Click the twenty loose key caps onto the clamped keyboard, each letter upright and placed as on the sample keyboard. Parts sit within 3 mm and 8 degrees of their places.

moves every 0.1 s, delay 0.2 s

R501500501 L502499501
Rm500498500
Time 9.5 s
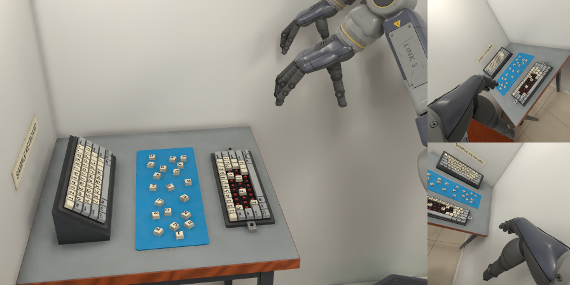C532 R559620561500600500402500522096t515488623i521606624m504606625r487607622l472604602e618612507 L546609468501600500598500478096t515512623i521394624m504394625r487393622l472396602e593607407

Ri498500500m500481499r500489501l500498501
R502499501i496500500m500456485r500458494l502476507
Ri495500500m502444462r502436467l506446496
Rm502458456r503448447l507438468
Ri498500500m502481468r502475456l504461454
Rl502488462
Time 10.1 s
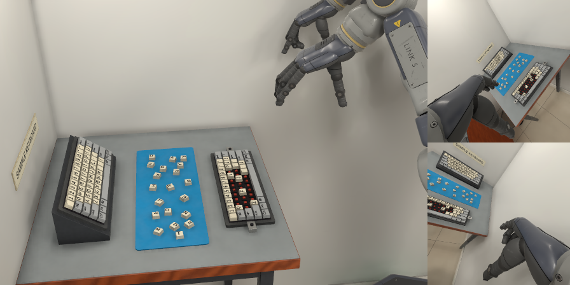C532 R559620561500600500402500522073t515488623i516605624m505548592r489543592l477551599e618612507 L546609468501600500598499478096t515512623i521394624m504394625r487393622l472396602e593607407

Rm500499494l500500484
Rm500500495r500501495l501500495
R501498501 L501498501
R501493501e500494500 L501493501e500494500
R502487501l500501499e500487500 L501486501e500487500
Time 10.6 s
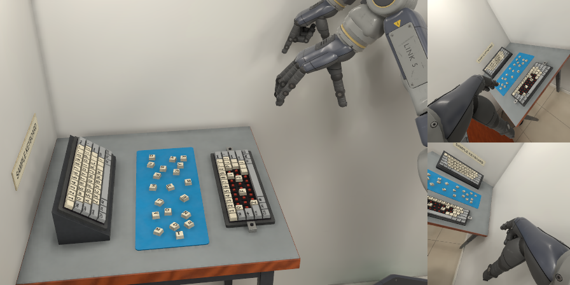C532 R559619561500600500402500522072t515488623i516605624m506543575r490540567l479538561e618612507 L546608468501600500598499478096t515512623i521394624m504394625r488393622l472396602e593607407

R502481500e500482500 L502480501e499482500
R502476500e499479501 L502476501e499478501
R501475501e498477501 L502475501e499478501
R501476501e499478501 L501476501e499478501
R501478501e499479501 L501478501e500479500
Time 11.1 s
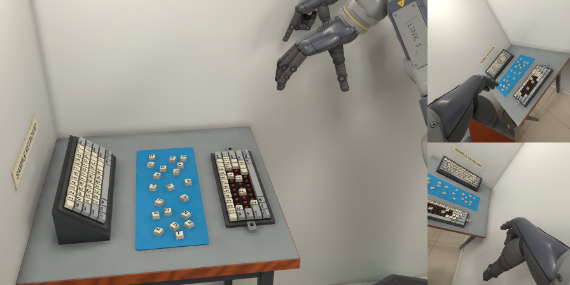C532 R559609561500600500402500522072t515488623i516605624m506543574r490540566l479539560e618602507 L546598468501600500598499478096t515512623i521394624m504394625r488393622l472396602e592597408

R502479501e500480500 L502479501e500480500
R502481501e500481500 L502480500e500482500
R502482501e500483500 L502482501e500483500
R501483501e499484500 L501483501e500484500
R501482501e499483500 L501481501e499483500
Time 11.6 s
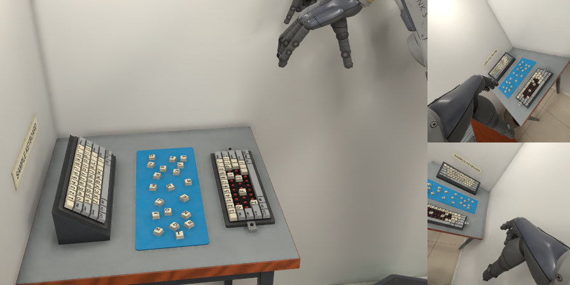C532 R559598561500600500402500522072t515488623i516605624m506543574r490540566l479539560e618591507 L546587468501600500598499478096t515512623i521394624m504394625r488393622l472396602e592586408

R502480501e500480500 L502479501e499480500
R502479501e500479500 L502478501e500479500
R502479501e500480500 L502479501e500480500
R501480501e499481500 L502480501e500481500
R501481501e500481500 L501481501e500482499
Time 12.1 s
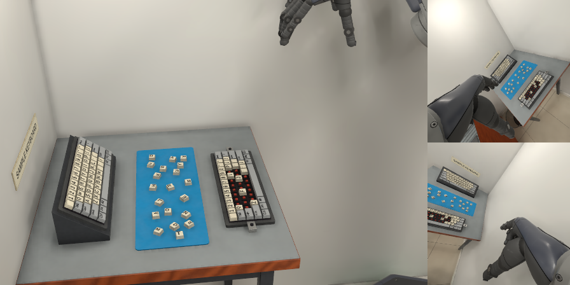C532 R559587561500600500402500522072t515488623i516605624m506543574r490540566l479539560e618580507 L546576468501600500598499478096t515512623i521394624m504394625r488393622l472396602e592575408

R501485501e501484499 L501485501e500485499
R502491501e501490499 L502491501e500492499
Le500497500
hold
hold
